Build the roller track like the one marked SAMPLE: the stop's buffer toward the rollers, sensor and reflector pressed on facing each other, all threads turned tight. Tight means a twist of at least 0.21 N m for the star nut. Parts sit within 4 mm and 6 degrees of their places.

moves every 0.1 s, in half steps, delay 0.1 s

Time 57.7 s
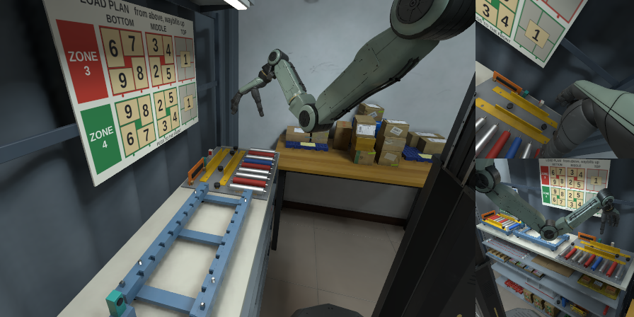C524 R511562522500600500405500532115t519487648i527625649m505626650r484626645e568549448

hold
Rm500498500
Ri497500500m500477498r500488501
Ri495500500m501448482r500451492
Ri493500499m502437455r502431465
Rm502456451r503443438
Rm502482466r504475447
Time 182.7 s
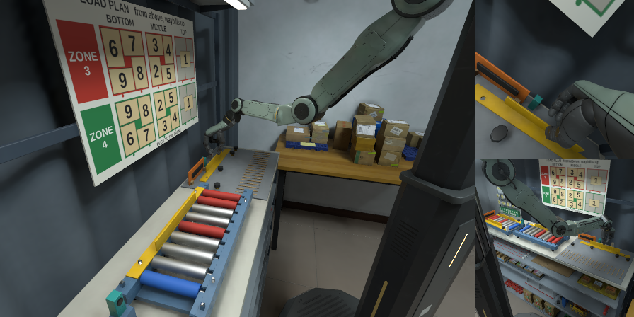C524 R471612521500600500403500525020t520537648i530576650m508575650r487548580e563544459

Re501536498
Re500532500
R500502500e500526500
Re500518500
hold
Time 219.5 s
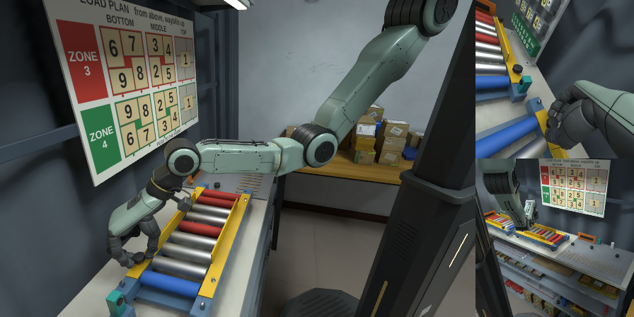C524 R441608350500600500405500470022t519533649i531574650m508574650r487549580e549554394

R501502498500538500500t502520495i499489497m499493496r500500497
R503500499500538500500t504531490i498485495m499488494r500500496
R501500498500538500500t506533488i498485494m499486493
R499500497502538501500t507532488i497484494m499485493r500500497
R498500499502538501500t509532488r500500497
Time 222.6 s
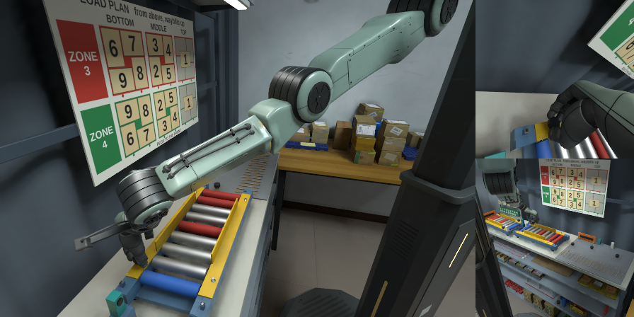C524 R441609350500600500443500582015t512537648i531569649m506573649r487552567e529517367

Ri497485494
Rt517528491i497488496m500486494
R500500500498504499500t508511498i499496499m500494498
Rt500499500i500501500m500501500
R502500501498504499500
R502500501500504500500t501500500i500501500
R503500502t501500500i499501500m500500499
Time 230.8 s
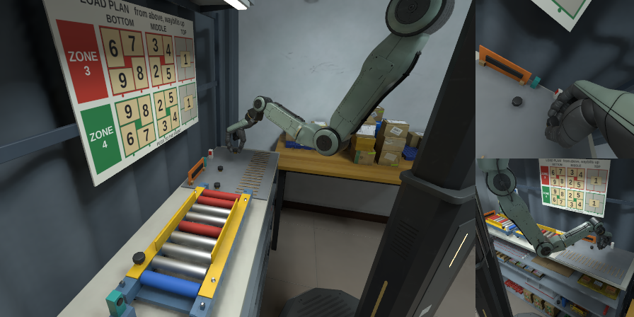C524 R498606514499600500411499546019t520536648i530574650m508575650r487552567e584569442

R516468387498496499500
R516472387498496499500
R516476387498496499500
R516480384498496499500
R514484383498496499500
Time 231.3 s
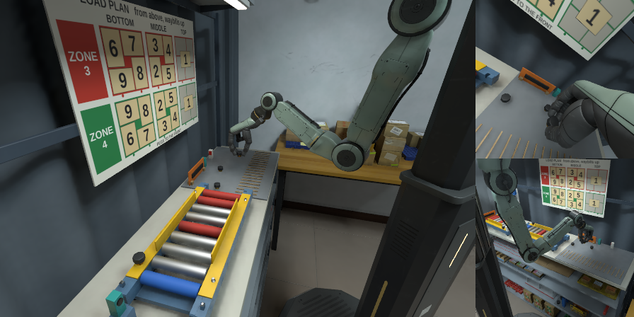C524 R503597483499600501410499543019t520536648i530574650m508575650r487552567e595574425

R514490383
R513496382498496499500
R511502383
R510508385498496499500
R509514387
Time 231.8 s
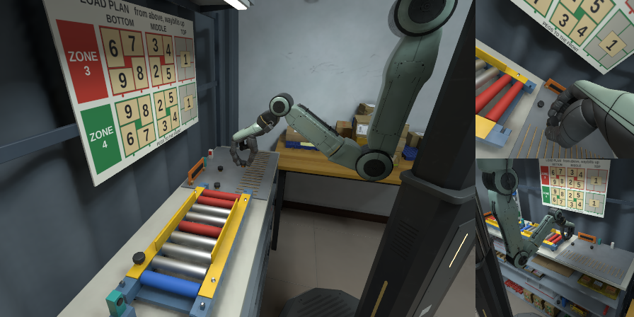C524 R506595451500600502409499541019t520536648i530574650m508575650r487552567e608576415

R507520390
R504526398
R503528411496498499500
R501526432
R500520457
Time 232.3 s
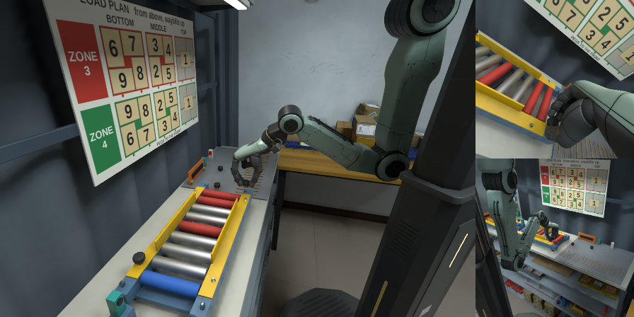C524 R507600424500600501408499539019t520536648i530574650m508575650r487552567e617575415

R500510481
hold
R500500500
hold
R500500500500498500500
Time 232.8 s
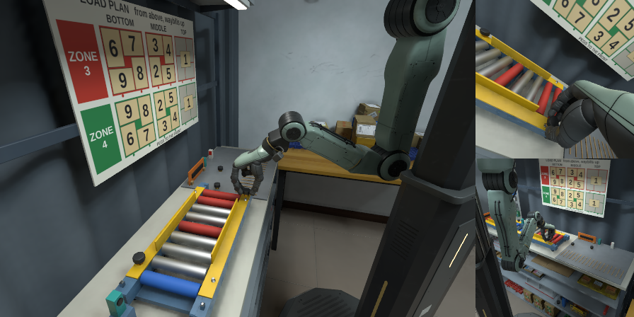C524 R507603416500600500408500539019t520536648i530574650m508575650r487552567e618575415

hold
hold
R500500500
R497502498
R494506498
R496510499
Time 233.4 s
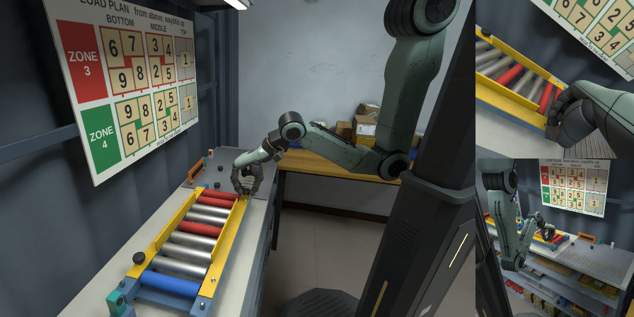C524 R507604416500600500408500538019t520536648i530574650m508575650r487552567e617575415

R500510500
R502510501
R500512500
R500512500
R500508500
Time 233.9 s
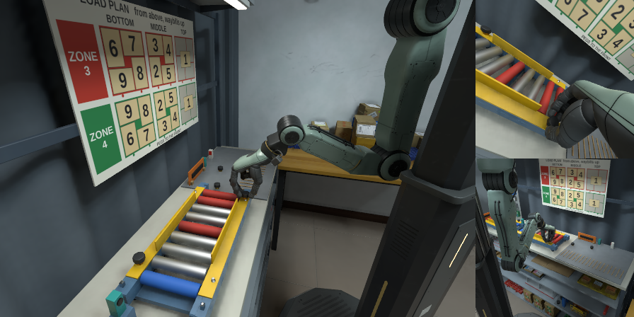C524 R507607416500600500408500538019t520536648i530574650m508575650r487552567e618575415

R500506500
hold
R500500500
hold
hold
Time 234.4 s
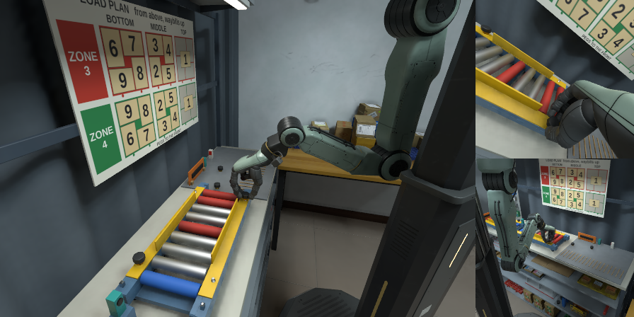C524 R507607416500600500408500538019t520536648i530574650m508574650r487552567e618575415

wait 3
R499502502t500507498i500498499m500496498
R497500498t500501500i500499500m500499500
R491500480500502500500t500499500i500501500m500501500
R487500465m500501500
R504502476t501500500i500502500m500500499
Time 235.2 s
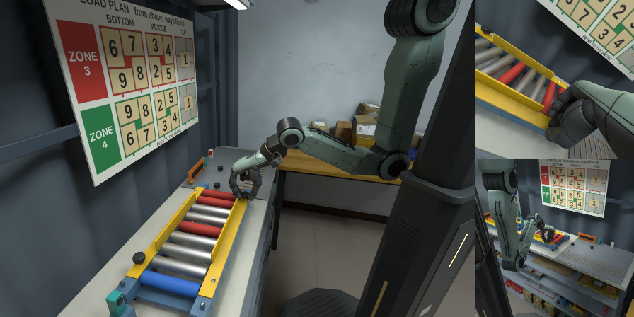C524 R506607414500600500408500539022t519534649i530574650m508577651r487552567e617575416

R524500499t500499500i500502500
R531500525t500498500i500503500m500500499
R528502545t500499500i500502500m499495498
R513504546m499491497
R495504540i498494499m499493498
